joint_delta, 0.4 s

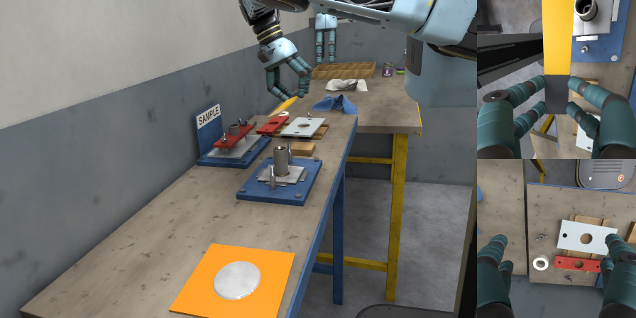R joints 24 132 -22 127 -54 74 105, 317 -393 224, 0 0 -100, 0 100 0, 112, tips 19 -66 131, 19 66 131, -19 66 131, -19 -66 131. L joints 110 6 -104 82 -48 91 60, 368 -37 186, -38 4 -93, 91 -18 -38, 22, tips 18 19 130, 19 -19 130, -19 -19 130, -19 19 130. Torso joints 692. Base. Camera 235 839 378, 30 -88 -37, -95 -28 -10

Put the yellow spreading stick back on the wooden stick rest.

L552429449442516447805485t500482493i500528487m500533480r501467481 B500500500
